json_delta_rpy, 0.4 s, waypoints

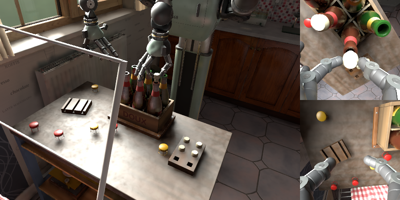R 481 -298 271, 0 5 -100, -1 100 5, 45, tips 0 -32 145, 23 103 129, 0 31 146, -23 102 129. L 506 40 285, 1 -1 -100, -72 69 -2, 22, tips 0 21 144, 23 -79 144, 0 -18 146, -23 -77 145. Base. Camera 1217 378 702, -73 -37 -57, -48 87 5

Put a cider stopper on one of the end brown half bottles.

{"right": {"position": {"x": 0.4, "y": 0.5, "z": -0.1}, "rotation": {"roll": -0.1, "pitch": 0.0, "yaw": 0.0}, "thumb": {"thumb_x": 0.0, "thumb_y": -0.4, "thumb_z": 0.1}, "index": {"index_x": 0.0, "index_y": 0.2, "index_z": -0.2}, "middle": {"middle_x": 0.0, "middle_y": 0.3, "middle_z": 0.1}, "ring": {"ring_x": 0.0, "ring_y": 0.1, "ring_z": -0.1}}, "left": {"position": {"x": 0.7, "y": 0.1, "z": -15.7}, "rotation": {"roll": -0.6, "pitch": -0.1, "yaw": 0.0}, "grip": 0.06, "thumb": {"thumb_x": 0.0, "thumb_y": -8.3, "thumb_z": -2.6}, "index": {"index_x": 0.0, "index_y": 0.4, "index_z": 0.2}, "middle": {"middle_x": 0.0, "middle_y": 11.7, "middle_z": -4.2}, "ring": {"ring_x": 0.0, "ring_y": -0.1, "ring_z": -0.1}}, "base": {"forward": 0.1, "left": -0.2, "turn_left": 0.0}}
